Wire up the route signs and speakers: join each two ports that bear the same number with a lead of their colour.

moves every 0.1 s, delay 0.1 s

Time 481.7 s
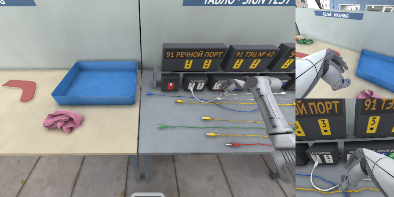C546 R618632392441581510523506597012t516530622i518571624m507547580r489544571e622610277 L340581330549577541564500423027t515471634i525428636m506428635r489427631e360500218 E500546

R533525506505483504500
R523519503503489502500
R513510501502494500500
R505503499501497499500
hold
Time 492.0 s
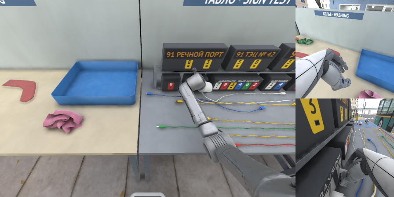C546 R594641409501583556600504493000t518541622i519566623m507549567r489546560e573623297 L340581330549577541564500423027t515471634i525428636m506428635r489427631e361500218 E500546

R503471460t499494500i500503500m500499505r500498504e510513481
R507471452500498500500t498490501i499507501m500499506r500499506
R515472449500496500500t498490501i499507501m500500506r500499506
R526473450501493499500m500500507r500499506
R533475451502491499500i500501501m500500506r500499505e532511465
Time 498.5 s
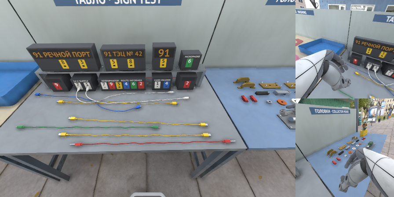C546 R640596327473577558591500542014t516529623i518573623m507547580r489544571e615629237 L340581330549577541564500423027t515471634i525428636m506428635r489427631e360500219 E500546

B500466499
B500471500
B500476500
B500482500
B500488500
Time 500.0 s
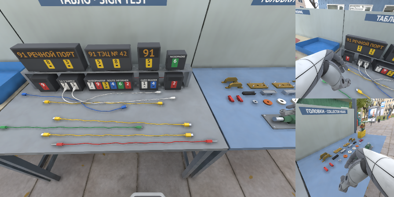C546 R640596327473577558591500542014t516529623i518573623m507547580r489544571e616629237 L340581330549577541564500423027t515471634i525428636m506428635r489427631e360500219 E500546

L510514513498501499500
L515519518497501499500
L520523522497502499500
L524527526496503499500
L530529530496503499500
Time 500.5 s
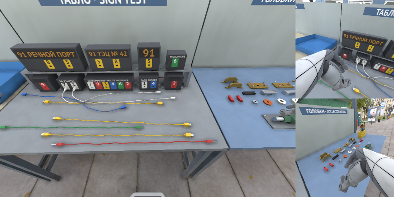C546 R640596327473577558591500542014t516529623i518573623m507547580r489544571e616629237 L346590338551578537562496422027t515471634i525428636m506428635r489427631e355507225 E500546

L536532534496502499500
L542532538497503499500
L548532539497503499500
L555531540497503499500
L563528541498503499500
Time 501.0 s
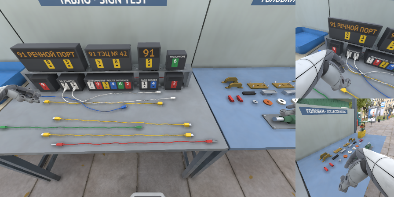C546 R640596327473577558591500542014t516529623i518573623m507547580r489544571e616629237 L367608356555579528557488419027t515471634i525428636m506428635r489427631e348524243 E500546

L569526541499503500500
L574522539499503500500
L580517537500503499500
L585512533501503499500
L588507529
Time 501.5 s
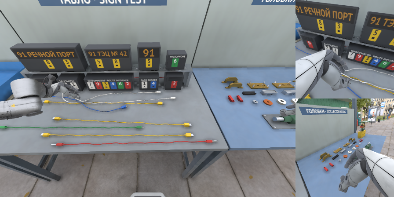C546 R640596327473577558591500542014t516529623i518573623m507547580r489544571e616629237 L404621377558579522552485416027t515471634i525428636m506428635r489427631e350550269 E500546

L590501525502501499500
L589497520
L585495515502499499500e545542548
L580497509502497501500e549544542
L571501503503495503500e552542536
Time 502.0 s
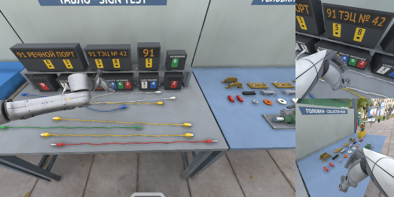C546 R640596326473577558591500542014t516529623i518573623m507547580r489544571e615629236 L450622390559577523551486415027t515471634i525428636m506428635r489427631e368573296 E500546

L565500498503493504500e555538531
L560497495503493504500e556534526
L556494491504492503500e556530522
L551491488504492502500e555526518
L547489486504492502500e553522514
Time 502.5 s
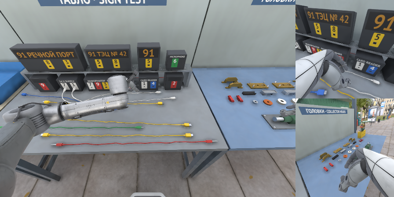C546 R640596326473577558591500542014t516529623i518573623m507547580r489544571e615629236 L484621389551579533561494421027t515471634i525428636m506428635r489427631e396592312 E500546

L542487485503493501500e550517510
L536487483503493500500e546514507
L531487483503493500500e542512505
L526488484502494500500e537510503
L521489486501495500500e531507501
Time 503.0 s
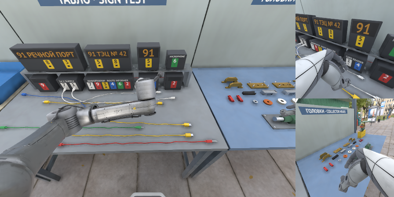C546 R640596326473577558591500542014t516529623i518573623m507547580r489544571e615629236 L506615382544578544571499430027t515471634i525428636m506428635r489427631e421601316 E500546

L516491487501496499500
L511492490501497499500
L507495493501498500500
L503497496
hold
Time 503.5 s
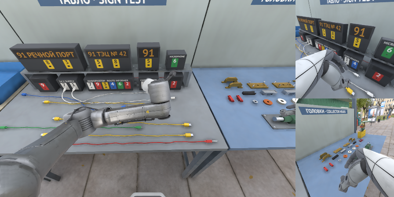C546 R640596326473577558591500542014t516529623i518573623m507547580r489544571e615629236 L514611376542577549576500435027t515471634i525428636m506428635r489427631e432603317 E500546

hold
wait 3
L498498499
hold
hold
L499499498
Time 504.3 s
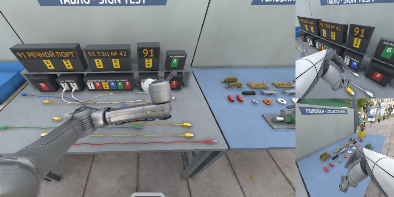C546 R640596326473577558591500542014t516529623i518573623m507547580r489544571e615629236 L514610376541577549576500435027t515471634i525428636m506428635r489427631e433603317 E500546

hold
hold
Lt499504501i499494501m500504497r500501500
Lt497516503i497481503m499517485r499513492
Lt495529501i496469501m499523467r499525474
Lt495532498i494468497m500519456r500528453
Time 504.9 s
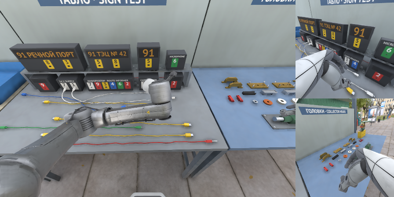C546 R640596326473577558591500542014t516529623i518573623m507547580r489544571e615629236 L514610376541577549576500435033t514477636i524420637m506434630r489431630e433603317 E500546

Lt496523496i494479496m501508463r500514455
Lr501503469
Lm501500492r501501489
Lr501500494
L499500501t501496501i500502501
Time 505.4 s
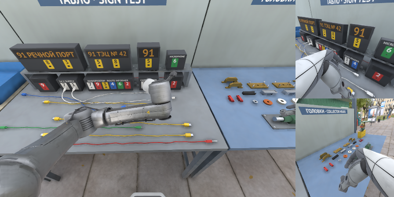C546 R640596326473577558591500542014t516529623i518573623m507547580r489544571e615629236 L514610376541577549576500435072t509509633i516389635m506453582r489457574e433603317 E500546

L499505507t501492501i500505501
L499512515t502489501i500508501
L500521526t502489500i500510500
L501528535t502490499i500510500
L501534541t502490495i500509497e506498502
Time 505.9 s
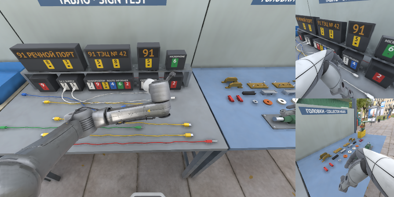C546 R640596326473577558591500542014t516529623i518573623m507547580r489544571e615629236 L514616383541577549576500435056t511498634i516398636m507453581r490456571e433604317 E500546

L501538542501500499500t503490492i500509493e509498502
L500539537t503490490i500510491e512500501
L499538529t502490493i500510491e513503499
L499530520t502490496i500510494e512503498
L499520512i501510497e510502499
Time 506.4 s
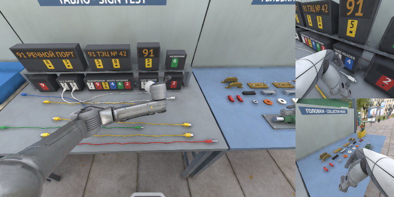C546 R640596326473577558591500542014t516529623i518573623m507547580r489544571e615629236 L515635403541577549576500435031t514482624i517416626m507453581r490456571e438603317 E500546

L499509505i501510499
Lt501498500i501505500
Lt500497500i500504500
Lt501496500
L499500499t501496500
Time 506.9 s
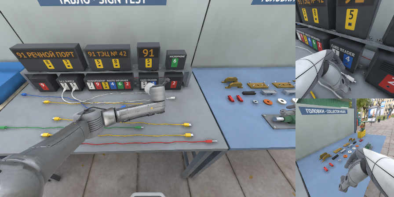C546 R640596326473577558591500542014t516529623i518573623m507547580r489544571e615629236 L515641406542576549576500435018t516474622i518427624m507453581r490456571e440604316 E500546

L499501500t500496499i501505499m500500499
L502506505t500499500i500501500
L504512510t500499500i500499500
L505516511500501500500m500500501
L505517509
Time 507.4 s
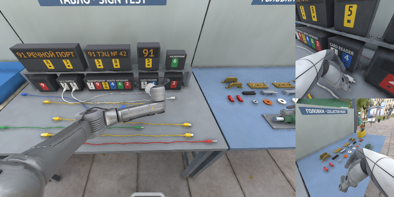C546 R640596326473577558591500542014t516529623i518573623m507547580r489544571e615629236 L516644409542576549576500435012t516470622i518430623m507453580r490456571e443604316 E500546

L504516505
L503513501500500500500
L501507499
hold
hold
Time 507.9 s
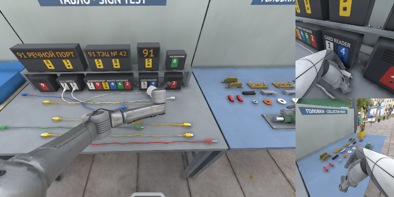C546 R640596326473577558591500542014t516529623i518573623m507547580r489544571e615629237 L519651412542577549576500435011t517469621i518429623m507453581r490456571e448605316 E500546

Lt500500501i500501501
Lt500497501i500504501
hold
Lt500496500i500505500
Lt501496500i501505500
Li501505500
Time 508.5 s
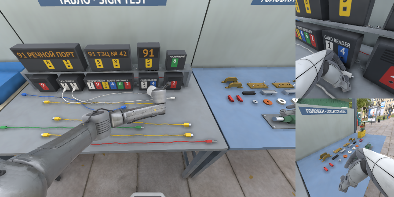C546 R640596327473577558591500542014t516529623i518573623m507547580r489544571e615629237 L519651412542577549576500435007t517466622i518432624m507453581r490456571e449605316 E500546

Li500503499m500500499
Lt501488497i502511495m500500497r500500498
Lt502480493i503519490m500500496r500500497
Lt502478491i504520488r500500497
Lt502478491i502520488m500500497r500500497
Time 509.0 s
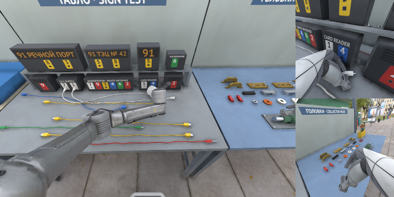C546 R640596327473577558591500542014t516529623i518573623m507547580r489544571e615629237 L519651412542577548576500434000t518462621i521438623m507453578r490456569e449605315 E500546

Lt502478491i500518490m500500497r500500497
Lt502479491m500500497r500500497
Lt502479491i504518490m500500497r500500497
Lt502479491m500500497r500499497
Lt502478491m500500497r500499497
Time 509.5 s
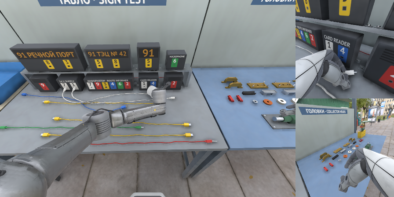C546 R640596327473577558591500542014t516529623i518573623m507547580r489544571e615629237 L519651412542577548576500434000t518461621i519440622m507453573r490456565e449605315 E500546

Lt502478491m500500497
L498501499t502479491m500499497r500499498
L498494495t502478490i504519489
L498485489t502478490r499499499e490498503
L498473481t502480492i504517491m500499499r499499499e485496504
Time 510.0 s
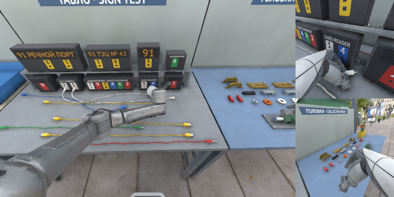C546 R640596326473577558591500542014t516529623i518573623m507547580r489544571e615629236 L519651411542577548576500435000t518461622i519440622m507452569r490455561e448605315 E500546

L496467477t502479491i504518490
L489471479499498500500t502478490i504520488
L478480485499495500500t502478490
L464489490498492501500t502478490e478503498
L451494493498489501500t502478490e472503496
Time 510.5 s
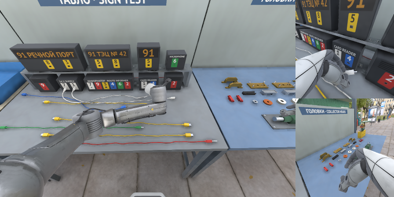C546 R640596326473577558591500542014t516529623i518573623m507547580r489544571e615629236 L514638402540577549578500437000t518460622i520440623m507451568r489454560e438606316 E500546

L443497493498488501500t503478490e469504493
L440498493497487501500t503478490e469505491
L439499493497486501500t503478490e470504491
L440498493497486501500t503478490e470503490
L440498493497487501500t503478490e471502490
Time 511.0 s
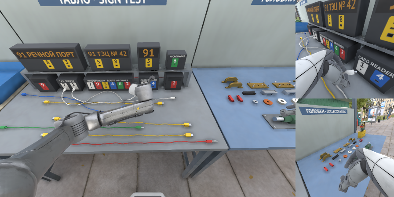C546 R640596326473577558591500542014t516529623i518573623m507547580r489544571e615629236 L486636399528580553589498455000t518460622i520440623m507451568r489454560e422608312 E500546

L439498494498487501500t503478490e472501489
L438498494498486501500t503478490e473500489
L439498494497486501500t503478490e474498489
L441498493497487501500t503478490e475498490
L440499493497487501500t503478490e476497489
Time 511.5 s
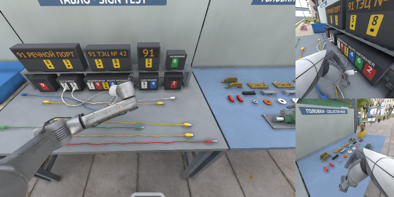C546 R640596326473577558591500542014t516529623i518573623m507547580r489544571e615629236 L454636396515582555597498478000t518460622i520440623m507451568r489454560e407608306 E500546

L440499494497487501500t502480491i503519490e477496490
L441498494498486501500t502482492i503517491e478495490
L441498494498487501500t501487495i502512494m500500499r500499499e479495491
L442498494497487501500t501489496i502510496e481494491
L446499496498488501500t501489496e484493493
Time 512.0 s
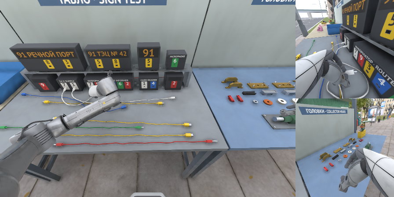C546 R640596326473577558591500542014t516529623i518573623m507547580r489544571e615629236 L422635393501585553600498501000t518461622i519440623m507451567r489453560e393606299 E500546

L453500498498489501500t501488495i501511494r500500501e488493496
L466504504499492501500t501488495m500500501
L479508510499495501500t501490496i501509496
L491512517t501490496i502509496
L496514521t501487495i502511494
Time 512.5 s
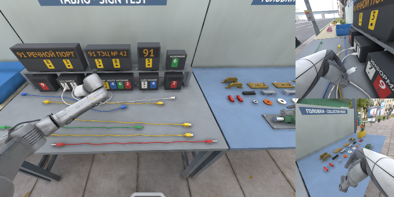C546 R640596326473577558591500542014t516529623i518573623m507547580r489544571e615629236 L401638395491587549598500518000t518458622i520442622m507451567r489453560e389604298 E500546

L499513520t501485493i502513492
L500511516t502483492i503515491
L500505508t502481491i503517489
Lt502479489i501519487
L500499499t502480491i503518489
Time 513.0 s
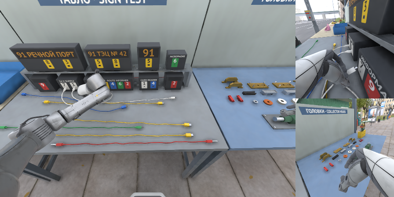C546 R640596326473577558591500542014t516529623i518573623m507547580r489544571e615629236 L399644404491587549598500518000t518458622i521443623m507451568r489453560e395603303 E500546

Lt501486494i502513493m500500499r500500499
Lt501490497i501509496
Lt501490496
Lt500495497i500504497m500501503r500501502
Lt499505499i499494500m500501505r500501505
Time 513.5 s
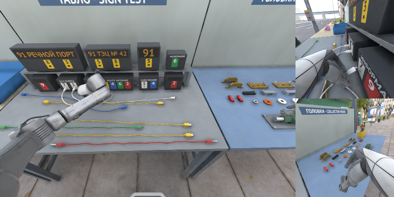C546 R640596326473577558591500542014t516529623i518573623m507547580r489544571e615629236 L399644404491587549598500518000t518458623i519443623m507451567r489453559e395603303 E500546

Lt498511499i498487500m500501509r501503509
Lt498513501i498486501r501502507
Lt499508501i499491501r500501506
Lm499500505r500501504
Lt500501500
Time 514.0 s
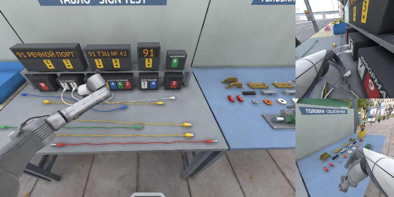C546 R640596326473577558591500542014t516529623i518573623m507547580r489544571e615629236 L400644404491587549598500518012t516469622i518429624m507453576r489456569e395603303 E500546

hold
Li500501500m500500501
hold
hold
R495500506500499500500 L496495491501502500500t500501500i500499500
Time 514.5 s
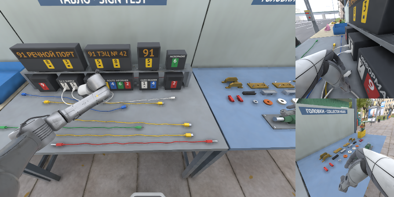C546 R640596326473577558591500542014t516529623i518573623m507547580r489544571e615629236 L399644404491587549598500518013t516470622i518429624m506453580r489457572e395603303 E500546

R489501515500498500500 L491489482501504500500e478498485
R482502526500497500500 L483482471502506499500t500501500e465496474
R476502535500496500500 L478476463502508499500e456493464
R472504542500496500500 L475473456503510499500e452490455
R470505546501495500500 L474470452503511500500e451485449
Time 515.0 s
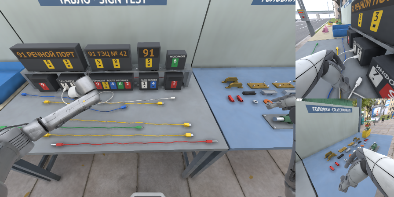C546 R632597339470577556589501546014t516529623i518573623m507547580r489544571e614629244 L393636391496585552600499508014t516471622i518427624m507453580r489457572e381602292 E500546

R470505548501495500500 L474469451503512500500e452478445
R470505548501495500500 L473469451503512499500e454471442
R472504544501495500500 L473469451503512499500e457464439
R476504537500496500500 L473468450503512499500e462456436
R483503527500497500500 L473468450503512499500e467445433
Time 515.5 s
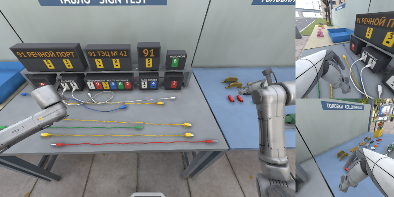C546 R617600364465577554584501554014t516529623i518573623m507547580r489544571e610628262 L379620366509582557599499487015t516471622i518427624m507453580r489457572e356589262 E500546

R489501517501498500500 L474468451503511500500e474436433
R495500508 L478471455503511500500e485447435
L481473459503510500500e498483437
L480475461502509500500e506508436
L478476461502508500500
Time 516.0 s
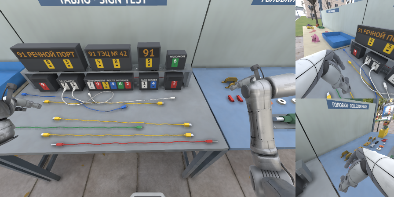C546 R613601371464577553583500556014t516529623i518573623m507547580r489544571e607627269 L367604343521579558594499467015t516471622i518427624m507453580r489457572e345565227 E500546

L480479465502507500500
L486484474502505500500
L491490485502503500500
L496496494
hold
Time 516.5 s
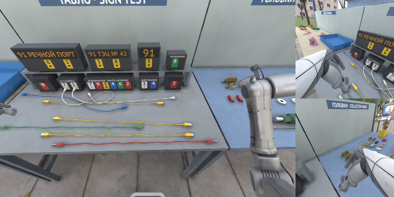C546 R613601371464577553583500556014t516529623i518573623m507547580r489544571e607627269 L360596330528577558590500457015t516471622i518427624m507453580r489457572e350567203 E500546

hold
hold
L501499498
hold
L503499498
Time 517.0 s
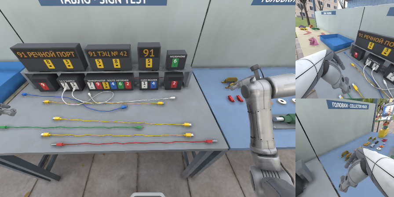C546 R613601371464577553583500556014t516529623i518573623m507547580r489544571e607627269 L360596330527577558590500457015t516471622i518427624m507453580r489457572e350568202 E500546

hold
hold
hold
B500501500
B500504500
B500509500
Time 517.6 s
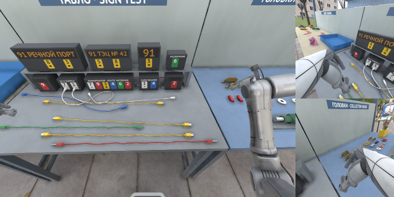C546 R613601371464577553583500556014t516529623i518573623m507547580r489544571e607627269 L360596329527577558591500458015t516471622i518427624m507453580r489457572e350568202 E500546

B500515500
B500522500
B500527501
B500532501
B500537501
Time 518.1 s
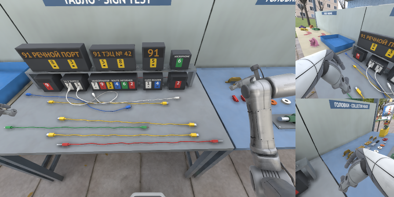C546 R612601371464577553583500556014t516529623i518573623m507547580r489544571e607627269 L360596329527577558591500458015t516471622i518427624m507453580r489457572e349568202 E500546

L500500499 B500543500
B500548500
B500552501
B500555501
B501559501
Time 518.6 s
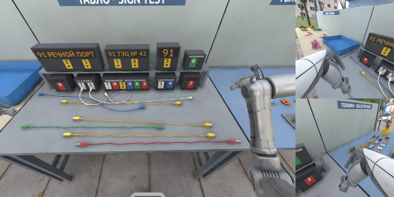C546 R612601371464577553583500556014t516529623i518573623m507547580r489544571e607627269 L360596329527577558591500458015t516471622i518427624m507453580r489457572e350568202 E500546

B501563501
R500499499 B500566501
B500569501
B500571501
B500572501
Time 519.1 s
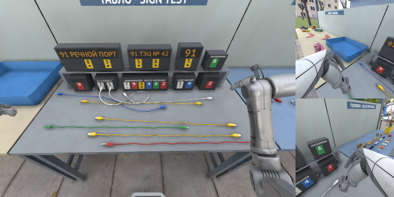C546 R613601371464577553583500556014t516529623i518573623m507547580r489544571e607627269 L360596329527577558591500458015t516471622i518427624m507453580r489457572e350568202 E500546

B500574501
B500575502
B500576502
B500575501
B500575501
